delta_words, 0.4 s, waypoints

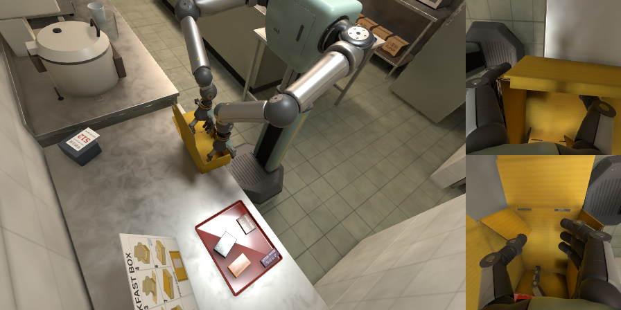R -33 913 781, -11 99 -11, 83 15 53, 56, tips 0 -38 145, 23 36 147, 0 36 146, -23 34 147. L 79 962 656, 3 100 -6, -85 0 -53, 108, tips 0 67 144, 23 -59 147, 0 -60 147, -23 -61 147. Base. Camera 1780, 12 81 57, 99 -15 0

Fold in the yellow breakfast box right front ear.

R down 1 open 1t500500500i500500500m500500500r500503500 L right 9 down 12 away 2 tipaway 2 tipright 4 close 16t500469502i500500500m500500500r500501500 B500500500
